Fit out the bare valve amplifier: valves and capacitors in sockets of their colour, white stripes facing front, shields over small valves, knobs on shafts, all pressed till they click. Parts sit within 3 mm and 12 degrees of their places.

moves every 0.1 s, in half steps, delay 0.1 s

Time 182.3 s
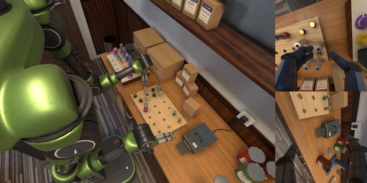C554 R525698311563573525569432526126t500425646i512574647m488574647e424668271 L504712432501600494487506599040t500529646i512472647m488472646e426674390

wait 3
B501496500
B502485500
B504470500
B505458500
B507451500
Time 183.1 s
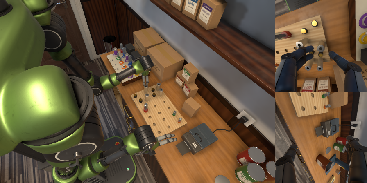C554 R531698303563573524568432527126t500425646i512574647m488574647e431668262 L510713423501600493487507599040t500529646i512472647m488472646e433674380

B507451500
B506457500
B504468500
B502483500
hold
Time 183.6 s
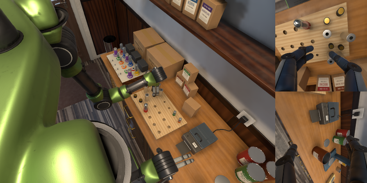C554 R544699284563574525569432526126t500425646i512574647m488574647e442668245 L523712404501600494487506599040t500529646i512472647m488472646e444674363

hold
hold
hold
hold
hold
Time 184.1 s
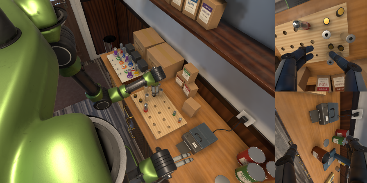C554 R542698286563573524568432527126t500425646i512574647m488574647e442668246 L521713406501600494487507599040t500529646i512472647m488472646e444674364

hold
hold
hold
hold
hold
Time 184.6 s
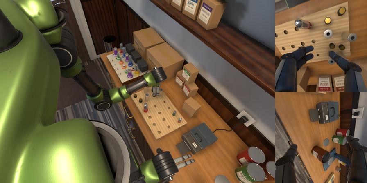C554 R543698285563573524569432526126t500425646i512574647m488574647e442668245 L522712406501600494487506599040t500529646i512472647m488472646e444674364

hold
L502498494502496497500
L505500491503492492500
L507502488506484487500
L512502484505476484500
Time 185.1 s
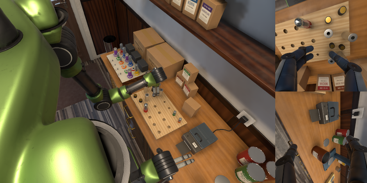C554 R543699285563574525569432526126t500425646i512574647m488574647e442668245 L523713405504600495484505599040t500529646i512472647m488472646e443674363

L518502481505470481500
L520502478503464480500
L520504478502460478500
L520504478500458477500
L518504481497458478500
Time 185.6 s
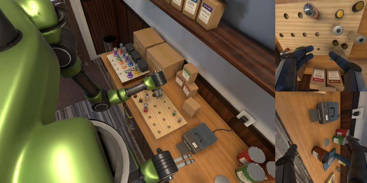C554 R543699285563574524569432526126t500425646i512574647m488574647e442668245 L527713401519598501460506592040t500529646i512472647m488472646e442674362

L518504481495460478500
L516504482493460477500
L516502482492460478500
L514502483492458478500
L514502483490460477500
